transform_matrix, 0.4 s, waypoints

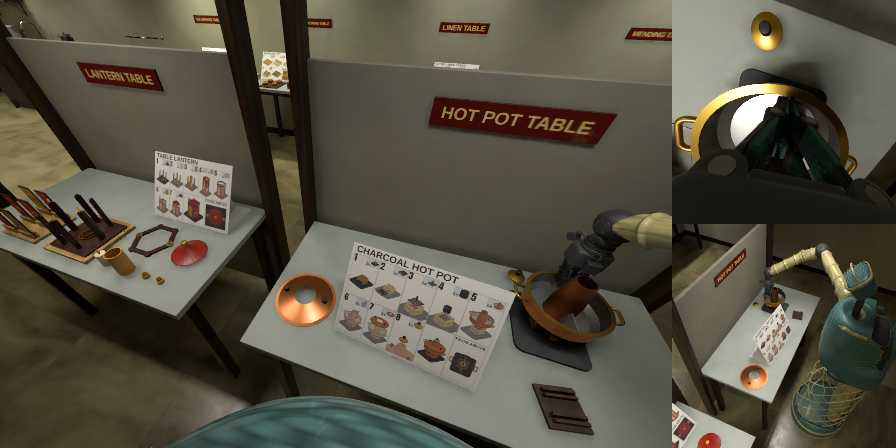R 789 -508 145, 0 0 -100, -6 -100 0, 2. Base. Camera 130 23 811, 71 22 -67, 29 -96 0
matrix: 0.998 -0.057 0.003 0.789 -0.057 -0.998 -0.001 -0.508 0.003 0.001 -1.000 0.145; gripper: 0.002
base: 0.000 0.000 0.000

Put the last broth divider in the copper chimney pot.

matrix: 0.998 -0.057 0.002 0.789 -0.057 -0.998 -0.001 -0.509 0.002 0.001 -1.000 0.145; gripper: 0.016
